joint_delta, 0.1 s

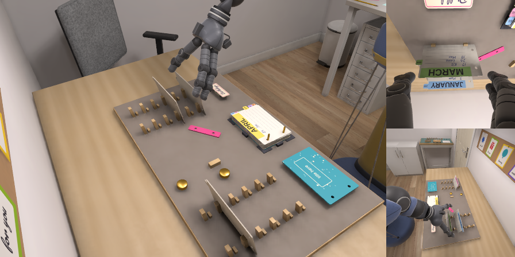R joints 121 54 -124 119 -54 -20 63, 828 -322 117, 60 3 -80, 4 100 7, 152, tips 0 -92 176, 15 93 176, -15 94 176. Torso joints 618. Base. Camera 1160 328 571, -35 -66 -67, -87 50 -3

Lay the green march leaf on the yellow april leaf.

R491497490495517495495500t500499500i500496501m500495502 B500500500
